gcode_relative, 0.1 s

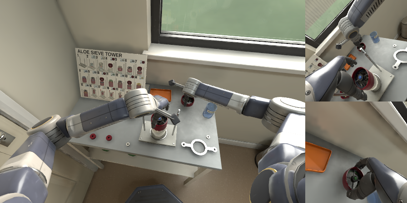R 597 -260 60, -1 0 -100, 84 -54 -1, 70, tips 15 3 124, 24 87 125, 6 88 125, -10 42 56, -22 42 51. L 419 -66 181, 0 0 -100, -82 58 1, 92, tips 15 7 124, 24 -100 125, 6 -100 125, -10 -40 66, -21 -39 59. Base. Head -5 52. Camera 110 -8 682, 62 -5 -79, -9 -100 0

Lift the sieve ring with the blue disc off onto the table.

T1 G91 G1 X3.3 Y-3.9 Z-3.9 A0.0 B0.1 C-0.8 S54.7
T2 G91 G1 X0.0 Y0.0 Z0.0 A0.0 B0.0 C0.0 S92.1
